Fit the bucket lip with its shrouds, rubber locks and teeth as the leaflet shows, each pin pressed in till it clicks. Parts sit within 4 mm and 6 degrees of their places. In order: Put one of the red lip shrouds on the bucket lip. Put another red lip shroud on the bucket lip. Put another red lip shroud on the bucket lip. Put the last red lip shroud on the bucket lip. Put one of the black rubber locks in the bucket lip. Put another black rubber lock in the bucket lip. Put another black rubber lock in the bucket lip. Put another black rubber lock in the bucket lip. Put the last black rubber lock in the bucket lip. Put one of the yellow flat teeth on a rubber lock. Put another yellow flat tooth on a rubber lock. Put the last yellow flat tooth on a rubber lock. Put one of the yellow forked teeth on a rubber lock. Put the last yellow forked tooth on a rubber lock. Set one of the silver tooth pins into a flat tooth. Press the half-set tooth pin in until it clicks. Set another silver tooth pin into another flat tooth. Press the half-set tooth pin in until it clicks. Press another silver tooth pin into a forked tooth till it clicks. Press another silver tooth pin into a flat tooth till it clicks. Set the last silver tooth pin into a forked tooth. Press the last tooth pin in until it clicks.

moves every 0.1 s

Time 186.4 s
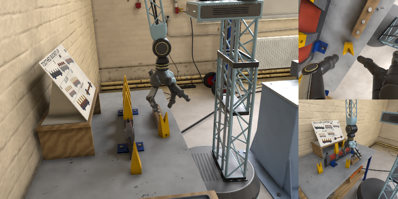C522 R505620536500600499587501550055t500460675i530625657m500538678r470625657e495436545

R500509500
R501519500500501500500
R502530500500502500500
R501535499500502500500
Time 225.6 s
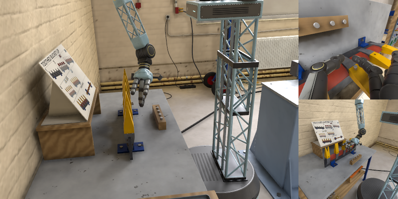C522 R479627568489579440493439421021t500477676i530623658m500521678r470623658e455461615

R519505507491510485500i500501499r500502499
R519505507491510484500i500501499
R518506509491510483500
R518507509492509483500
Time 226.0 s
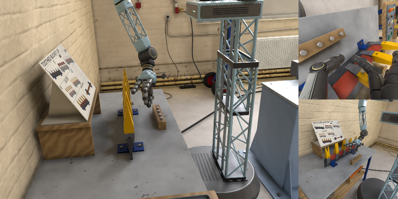C522 R487630571497574433468435431020t500477676i530624657m500521678r470625657e453469635

R517508510492509483500
R516507510492509483500
R517508511493508482500
R517508510493508482500e508523536
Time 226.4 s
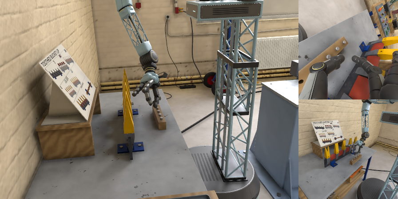C522 R494633575505567426445440442020t500477676i530624657m500521678r470625657e456480656

R517508510494508482500
R517508510494507481500
R514508511495507481500
R513508512495506481500
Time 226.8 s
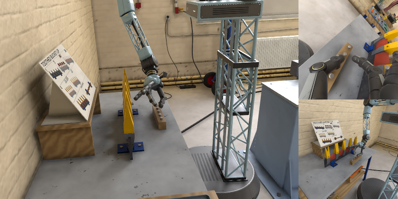C522 R500636579513559420425453453020t500477676i530624657m500521678r470625657e458488664

R510508512496506481500
R508508511496506481500
R503508512496506481500
R499508511496505481500
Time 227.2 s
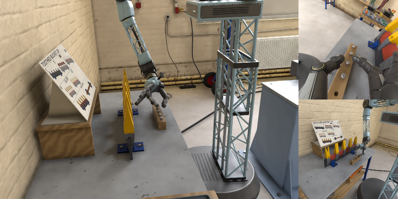C522 R503639584520550416412472462020t500477676i530624657m500521678r470625657e458494662

R495509511497504480500
R491509510498504480500
R491509509498504482500
R490507508498503485500
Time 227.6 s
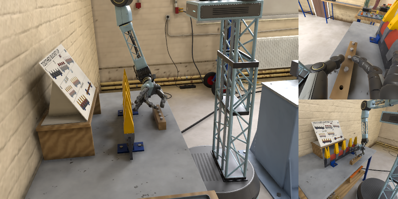C522 R500642588527542413406495468020t500477676i530624657m500521678r470625657e456499655

R492506507499502489500
R494504504499501492500
R497503502
R499501501
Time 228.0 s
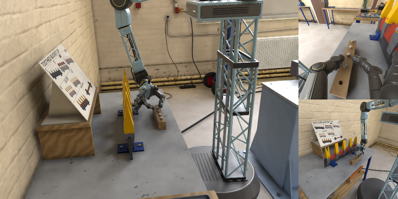C522 R498643589530538413405504469020t500477676i530624657m500521678r470625657e456503652

R500500500500500500500
hold
hold
R501502496
R503503492500501500500
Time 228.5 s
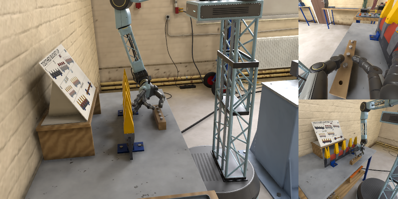C522 R498643589530538413405504469020t500477676i530624657m500521678r470625657e456503652

R505505487
R505506485e501508498
R505506486e501508498
R503505490
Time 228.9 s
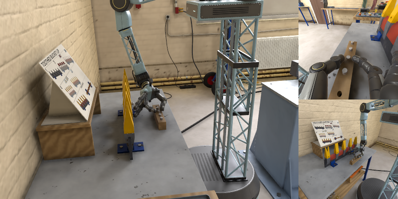C522 R500646583530538412405504470020t500477676i530624657m500521678r470625657e457506651

R502502495
hold
hold
hold
Rt500503500m500496500
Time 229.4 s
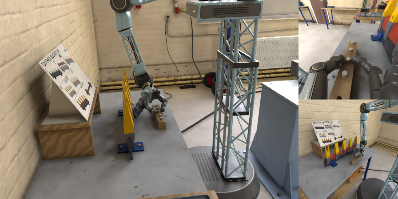C522 R500646582530538412405504470020t500477676i530624657m500521678r470625657e457507650

R499500500t500505500m500494500
hold
Rt500505500m500494499
Rt500501500m500498499
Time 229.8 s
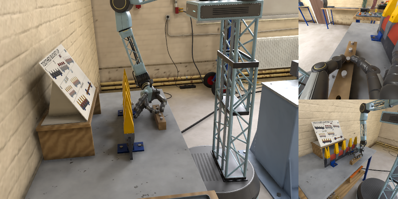C522 R500646582530538412405504470011t500482676i530624657m500516679r470625657e457507650

Rt500505498i500497503m500489496r500498502
Rt500511495i500493506m500481492r500494505
Rt500508497i500493506m500486495r500492507
Rt500508497i500492506m500487495r500492506
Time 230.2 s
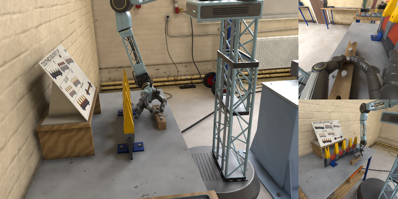C522 R500646582530538412405504470009t500482675i530618662m500514678r470619662e457507650

Ri500492506r500492506
R500499500i500492506r500492506
R500496500i500492505r500492505
R500493500i500492505r500492505
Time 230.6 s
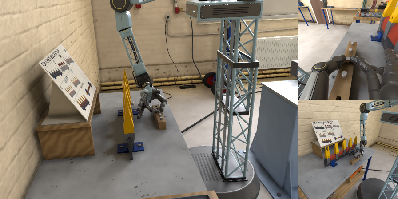C522 R500645582530538412405504470009t500482675i530608669m500514678r470608670e457506650

R500491500i500492505r500494504
R500489500i500492505r500493504
R501486500i500493504r500495503
R500484500
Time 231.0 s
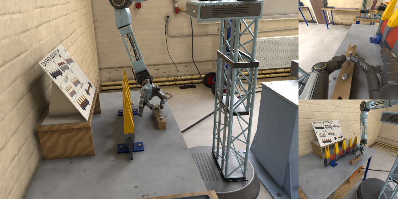C522 R500641582529538412405504470009t500482675i530599675m500514678r470601674e456502650

R500483500r500498501
R500483500
R500483500
R499484501500499501500e500486505
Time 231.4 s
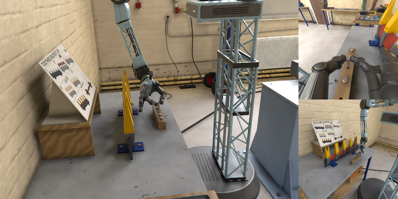C522 R500635582529538412405504470009t500482675i530598675m500514678r470600675e455495650

R499488501499499505500i500498500r500499500e501487510
R498491502499499510500
R498492502498499514500t500509497i500498501m500485494r500498501
R497492503499499516500t500511496i500498501m500482493r500497501
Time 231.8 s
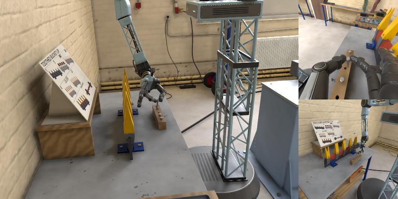C522 R499630583525541412406489468009t500482675i530596676m500514678r470598675e456491655

R496492504499499518500t500513495m500480491
R495493505500499520500t500515494m500477489
R495494505500498520500t500516493m500474488r500499500
R494495506500498520500t500518492m500472486
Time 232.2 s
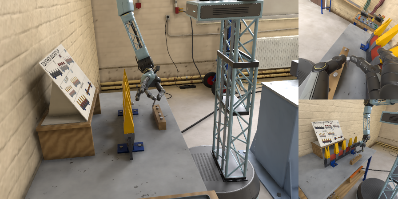C522 R497628584516545412412467467008t500483675i530594676m500514678r470595676e458486665

R493496507501497520500e510494527
R492498507502497520500
R493498508502497520500
R492498508502497520500
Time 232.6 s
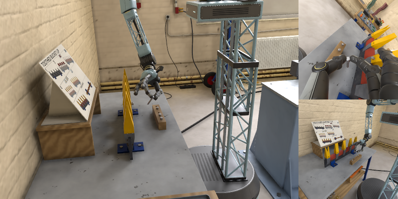C522 R494627587505550414428442462008t500483675i530594676m500514678r470595676e462484675

R492498508503497520500
R492499509503497519500
R493499509504497519500
R494499508504497519500
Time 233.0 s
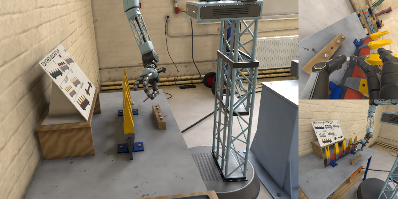C522 R490627591495554416447427456007t500483675i530594676m500514678r470595676e466483683

R494498508505497520500
R495499508505496519500
R495498507506496519500
R495498506506496519500
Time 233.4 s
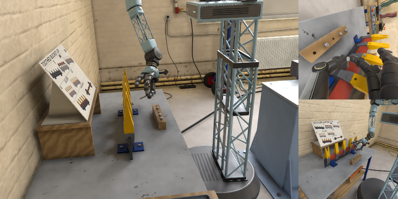C522 R488626594485557419471419448007t500483675i530594676m500514678r470595676e468482688

R495498506507496519500
R494499505507495518500
R493499504508495518500
R493499502507496517500e496499494
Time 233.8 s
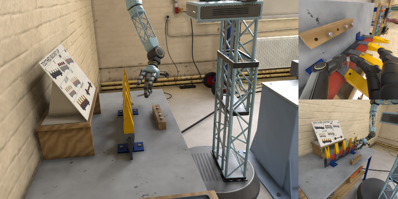C522 R485626596476560424495421440007t500483675i530594676m500514678r470595676e468481688

R494498501507497515500e497501494
R492499501505497511500
R488499501504498507500t500516493m500475488r500499501
R488499500502499504500t500510496i500499500m500484493r500498501
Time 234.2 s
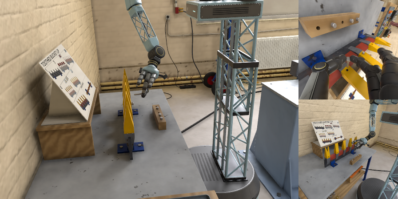C522 R481625596470561426508425435008t500483675i530594676m500514678r470595676e467480685

R493499500t500508497m500487495r500499501
hold
Rt500508497i500501500
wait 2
R498500499500501500500
